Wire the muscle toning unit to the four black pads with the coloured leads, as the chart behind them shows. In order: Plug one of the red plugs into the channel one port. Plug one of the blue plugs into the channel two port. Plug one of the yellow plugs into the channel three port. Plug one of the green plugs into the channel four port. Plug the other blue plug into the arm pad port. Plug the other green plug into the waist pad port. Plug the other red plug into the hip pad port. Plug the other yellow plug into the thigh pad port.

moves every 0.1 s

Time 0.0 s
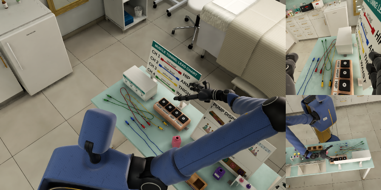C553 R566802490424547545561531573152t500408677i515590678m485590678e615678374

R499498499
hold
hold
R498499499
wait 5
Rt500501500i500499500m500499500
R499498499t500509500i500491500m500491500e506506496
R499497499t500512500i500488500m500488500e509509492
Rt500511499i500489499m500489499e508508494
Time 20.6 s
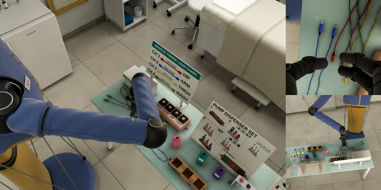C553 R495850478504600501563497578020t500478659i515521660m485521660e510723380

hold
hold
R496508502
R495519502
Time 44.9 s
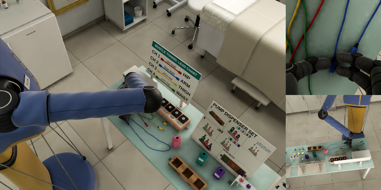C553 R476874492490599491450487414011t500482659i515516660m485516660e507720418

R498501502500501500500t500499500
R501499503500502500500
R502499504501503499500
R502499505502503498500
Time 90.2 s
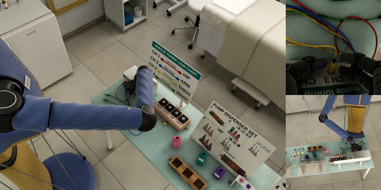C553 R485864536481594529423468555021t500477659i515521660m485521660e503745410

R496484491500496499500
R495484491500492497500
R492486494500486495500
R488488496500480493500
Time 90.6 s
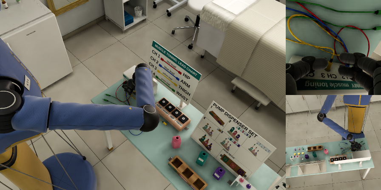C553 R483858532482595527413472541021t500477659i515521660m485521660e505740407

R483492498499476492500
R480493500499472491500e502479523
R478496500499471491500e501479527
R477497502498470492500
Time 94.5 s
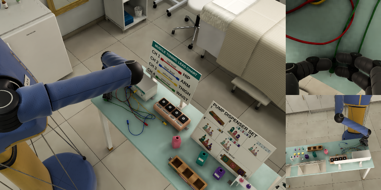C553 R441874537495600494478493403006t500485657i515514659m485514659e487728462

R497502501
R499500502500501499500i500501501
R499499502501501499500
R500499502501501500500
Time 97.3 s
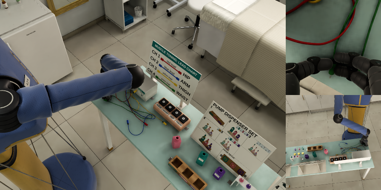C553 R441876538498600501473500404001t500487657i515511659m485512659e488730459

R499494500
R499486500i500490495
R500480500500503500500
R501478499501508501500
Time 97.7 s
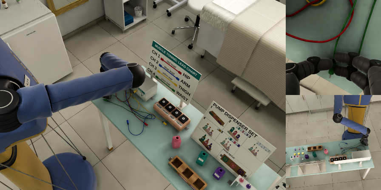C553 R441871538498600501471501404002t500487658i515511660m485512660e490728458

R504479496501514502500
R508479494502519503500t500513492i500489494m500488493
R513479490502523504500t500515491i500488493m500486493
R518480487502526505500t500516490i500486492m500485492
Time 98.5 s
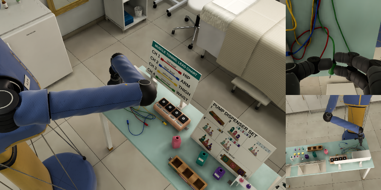C553 R455857529490599510416497446001t500487658i515510660m485511660e503727430

R526497485500529507500e509513457
R527500485500529508500e507513458
R527504485500529508500
R527506486500528508500
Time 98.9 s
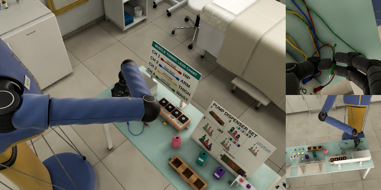C553 R466857523485598516402487487001t500487658i515510660m485511660e506733412

R528508488499528508500
R528511490499528508500
R527513493499527508500
R526513495499526509500
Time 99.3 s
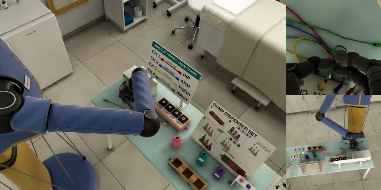C553 R479862518480596521407475528001t500487658i515510660m485511660e505741399

R523511499498523508500
R520509503498519506500e496511496
R515506507499513504500e497507502
R513502509500507502500e499502507
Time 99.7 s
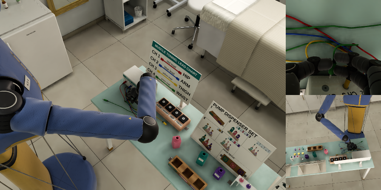C553 R488866519477594525422467553001t500487658i515510660m485511660e504746397

R508500508500503501500t500516490i500487492m500485492e499501507
Rt500513493i500489494m500488494
R500499501
hold
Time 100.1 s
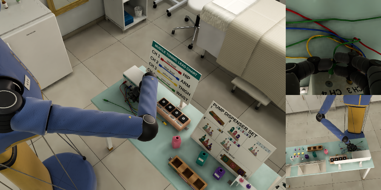C553 R490867521477594525424466556001t500487658i515510660m485511661e503746398

Rt500513492
hold
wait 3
R500499502
R501499504
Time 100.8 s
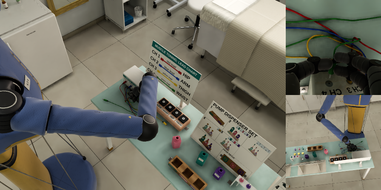C553 R490867522477594525424466555001t500487658i515510660m485511661e503746399

R502498505
R502498504499499500500
R501499504
R501499504
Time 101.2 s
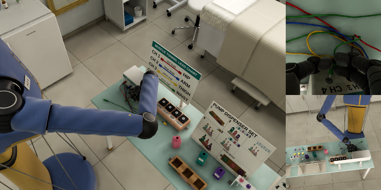C553 R492867523476594525424466555001t500487658i515510660m485511661e503746401

R502499504
R502498504
R502498504
R503499504
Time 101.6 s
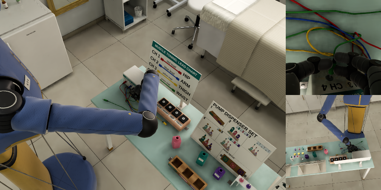C553 R493866525476594524424466555001t500487658i515510660m485511661e503746403

R503499504
R503499504t500515491i500487493m500487493
Rt500516489i500486491m500485491
Rt500518488i500485490m500484490
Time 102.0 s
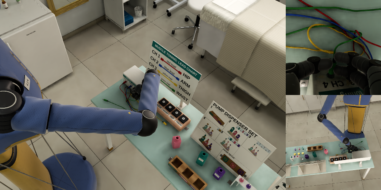C553 R494867526476594524424466555001t500487658i515510661m485511661e503746404

hold
Rm500484491
Ri500485491
R500498502
R501497502499499501500
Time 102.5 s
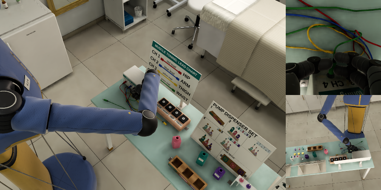C553 R494867526476594524424466555001t500487658i515510660m485511660e503746404

hold
R501497503
R502498503
R503498504
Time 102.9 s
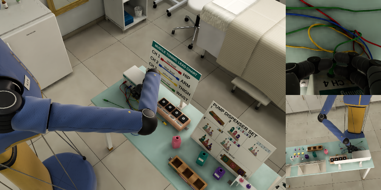C553 R495866526475594523423466555001t500487658i515510660m485511661e503745406

R503498505
R504498505
R504498506
R505498506
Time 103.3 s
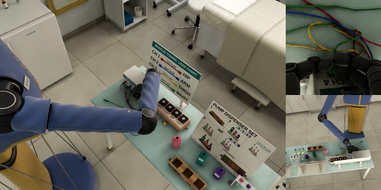C553 R495866527475594523423466555001t500487659i515510660m485511661e503745407

R504498506
hold
hold
R501498502
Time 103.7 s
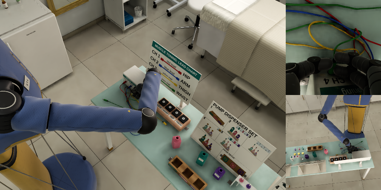C553 R495866527475594523423466555001t500487659i515510660m485511661e503745407

R499498501
R499498500
R498498499
hold
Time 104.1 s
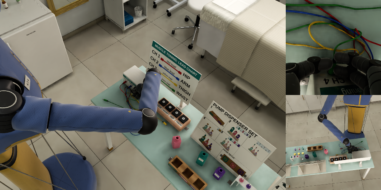C553 R495866527475594523423466555001t500487659i515510660m485511661e503745406

Rt500517489
R498498500
Rt500518488
hold
Rt500512491i500491493m500490493
Rt500500498i500502498m500501498
Rt500491501i500510500m500509499
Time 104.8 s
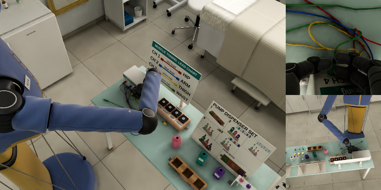C553 R495866527475594523423466555004t500486658i515512660m485513660e503745406

Rt500490501i500511500m500510499
Rt500491501
Rt500497499i500504500
Rm500501500
Ri500499500m500500501
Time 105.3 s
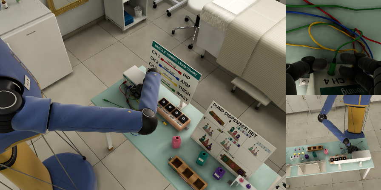C553 R495866526475594523423466555022t500477658i515522660m485522660e503745406

hold
R498497499
R498491496t500500501m500499500
R498485493500499499500
R497481488500497498500
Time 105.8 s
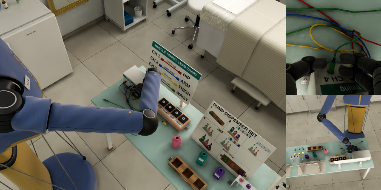C553 R495863525476594524423467554021t500477659i515521660m485521660e504743404

R496480483500494497500
R494482477500490495500
R493486471499487494500e507481482
R490492467499485494500e506483481
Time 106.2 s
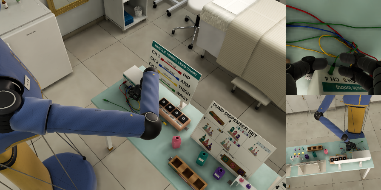C553 R493856515480596521414472543021t500477659i515521660m485521660e507737395

R490495465499484493500
R489499464498484493500
R490500465498485493500
R489503465498484494500
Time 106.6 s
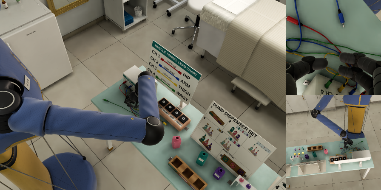C553 R490855499486598515404483522021t500477659i515521660m485521660e509731386

R489505466498484494500
R488508466497484494500
R488509468497484494500e501494489
R488511471497484494500
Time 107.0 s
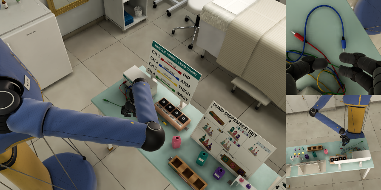C553 R485859484492599510400492499021t500477659i515521660m485521660e509729379

R489512474497484494500
R489515479496484495500
R489517486496485495500
R490518496497489496500
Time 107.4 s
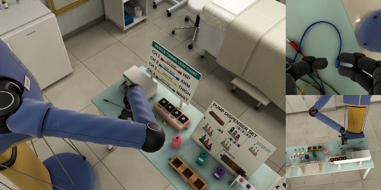C553 R481866475498600504403499475021t500477659i515521660m485521660e509730379

R493516504498493498500
R496509504
R498502502
hold
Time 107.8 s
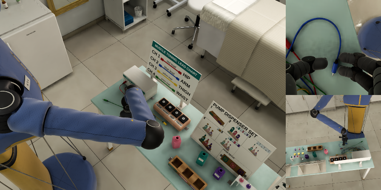C553 R480870475500600502405500469021t500477659i515521660m485521660e508732383

hold
R498500501t500502499i500499500m500499499
R497501502t500507497i500495498m500494498
R496503502500501500500t500502499i500499500m500498500
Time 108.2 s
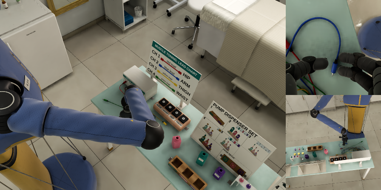C553 R479871476500600502405500469017t500480658i515519659m485519659e508733383

R495503502t500506497i500494498m500494498
R495503502500501499500t500498501i500501501m500500501
R496503503500501499500t500498502i500501501
R497503503500501500500t500500501i500499500m500499500
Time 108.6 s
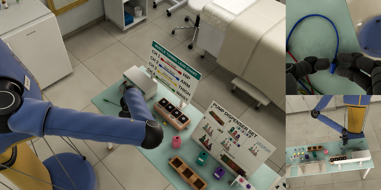C553 R478873476500600503404501471014t500481658i515518659m485517659e508735384

R498503503t500500501i500500501m500500501
R498503503
R498504504i500500501
R498504504
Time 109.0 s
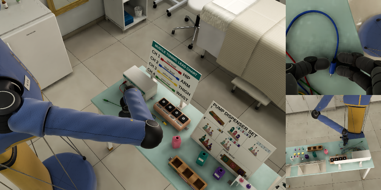C553 R478875478500600503404500471013t500481658i515517660m485517660e507736386

R498503503e500500504
hold
hold
hold
Rt500505500i500495500m500495500
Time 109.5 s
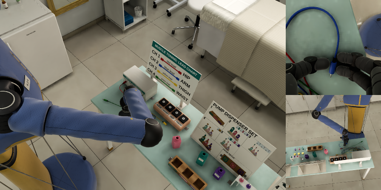C553 R477876478500600503404500471013t500481659i515517660m485517660e507736387

hold
R499500500t500505500i500495500m500494500
Rt500499500i500495500m500499500
R499500500i500495500m500500499
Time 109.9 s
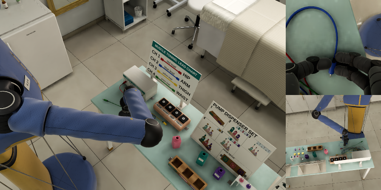C553 R477876478500600503404500471005t500485659i515512660m485513661e507736387

Ri500494500
R499501500i500494500
Rt500502499i500499499m500499499
Rt500509495i500495496m500493497
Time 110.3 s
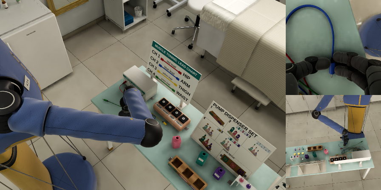C553 R477876478500600502404500471005t500483659i515508660m485513660e507736387

Rt500516491i500490493m500488494
R499494500t500518489i500486492m500485492
R499485500
R499480501501504499500t500514492i500488494m500488494
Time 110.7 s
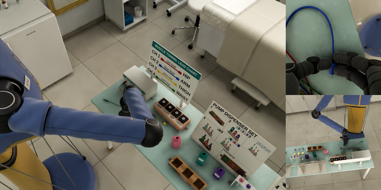C553 R477874478500600503404500471001t500486658i515508659m485511659e508735386

R499482502503509499500t500512494i500490495m500490495
R498483505506515499500t500510495i500491496m500492496
R499483508509520499500t500507496i500493496m500493497
R500481512511524500500t500505497i500494497m500495498
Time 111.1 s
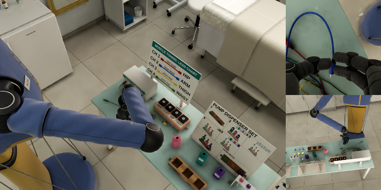C553 R477866480503599511400504492002t500486658i515509660m485512660e508734379

R501480516512527501500t500503499i500496499m500497499e496504475
R502480519513528502500i500496498
R503481521514528503500
R505483520514528504500t500504498m500496498
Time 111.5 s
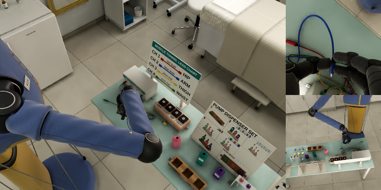C553 R479858488508596526406498533002t500485659i515508661m485512660e506737369

R506484519515528505500t500505497
R507484519516528506500i500495497m500495498e491513472
R508485519516527507500e490514474
R510486519516526508500t500506496m500494497
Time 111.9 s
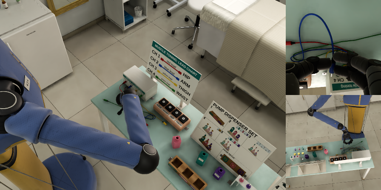C553 R482852497513590542428480566002t500485659i515508661m485512661e503742360

R511487517517525510500
R513487516518525511500t500507496i500494497
R515488514518524511500
R517489513518523512500t500508495i500493496m500493496e484518474
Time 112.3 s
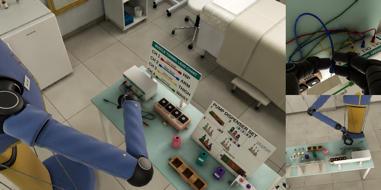C553 R489846504518581556462453580002t500485659i515508661m485512661e497751350

R518490512518522513500e484518476
R520491511519521514500e482520477
R520492510519520515500t500510495i500492496m500492496e481521478
R522492509520520516500e481521480
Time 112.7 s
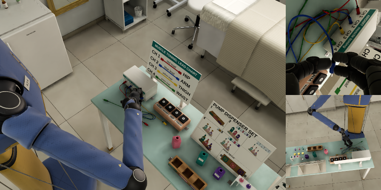C553 R498842509522569569500429571002t500485659i515508660m485512661e490758342

R523493508520519517500t500511494i500492495m500491495e482521483
R524494507520518517500e482521486
R524494507520517518500t500512493i500491494m500489494e482521488
R525496506521516519500e482522491
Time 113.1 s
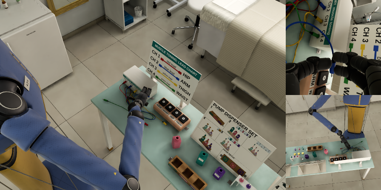C553 R508839513526555580538418544001t500486659i515507661m485512661e484767337

R525497505521515519500e482522493
R525498503521513520500t500513492i500489494m500488494
R525498503521512521500
R525500503521511521500t500514491i500489493m500487493
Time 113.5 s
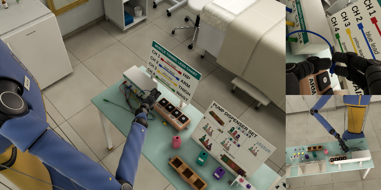C553 R520838515528538588568428510001t500486659i515507661m485512661e477776335

R525501503521510521500
R524503502521509522500t500515490i500488492e484524508
R524504501521508523500
R521506502520506522500t500516490i500487492m500486492
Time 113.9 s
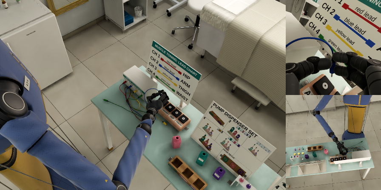C553 R531839516530521593588457481001t500486659i515507661m485512661e470786338

R519509501520505521500
R514510501518504519500t500517489i500486491m500485492
R509511500515503516500e484522516
R504512500511501512500t500518488m500484491
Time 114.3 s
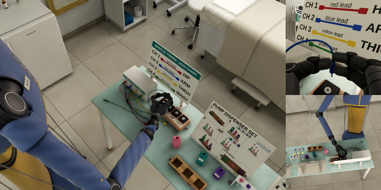C553 R538843516531506595595491469001t500486659i515507661m485512661e462796344

R501513501507501507500i500485490
R499511500504501503500t500517489i500486491
Rt500515491i500488493m500487493
hold
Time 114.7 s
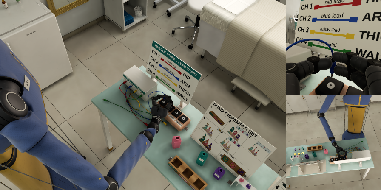C553 R539847516532501595595500469001t500486660i515507661m485512661e459800347

hold
Ri500488492
R499500501499500500500
R499502501
R499504500498500501500
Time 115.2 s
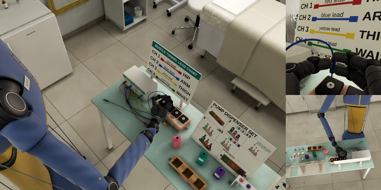C553 R539848516532502595595499468001t500486660i515507661m485512661e459800348

R498504500
R498503500498500501500
R498504500498500501500
R498504500498500501500
